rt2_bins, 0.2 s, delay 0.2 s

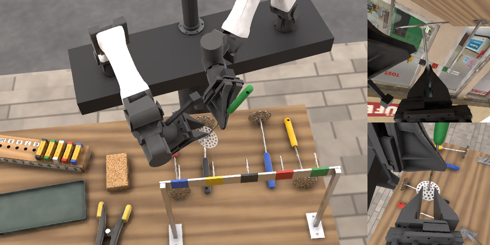R 461 -102 192, -12 63 -77, 99 8 -10, 26. L 477 -52 214, 100 -4 -5, 1 87 -49, 3. Camera 1116 -246 1228, -55 8 -83, 26 96 -8

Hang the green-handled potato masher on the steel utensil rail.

0 118 110 138 124 105 143 147 150 155 124 149 131 138 255
